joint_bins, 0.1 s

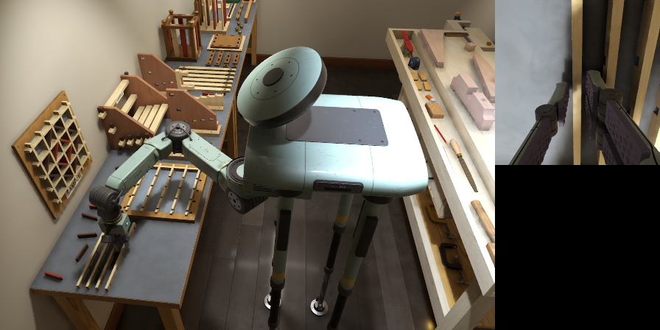R joints 44 96 -88 113 -83 89 -20, 666 105 30, 0 0 -100, 100 -1 0, 18. Torso joints 616. Base. Camera 128 834 1133, 8 -73 -68, -99 -11 -1

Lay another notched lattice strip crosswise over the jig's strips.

128 128 128 128 128 128 126 0 128 128 128 128
